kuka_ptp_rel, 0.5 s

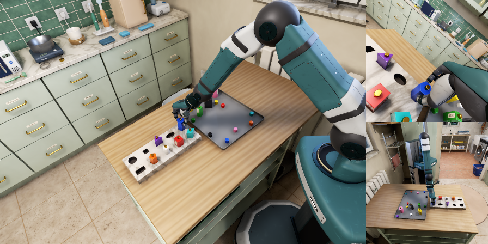R joints 37 42 107 -7 7, 543 -360 838, 6 7 -100, 74 -68 0, 18, tips 15 23 124, 15 68 125, 7 44 67. Torso joints 620. Base. Camera 438 335 1550, 9 -69 -72, -100 -4 -9

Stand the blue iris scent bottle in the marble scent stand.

PTP_REL {A1 0.02, A2 2.31, A3 -0.61, A4 -1.70, A5 -0.02}
GRIP(3.3)
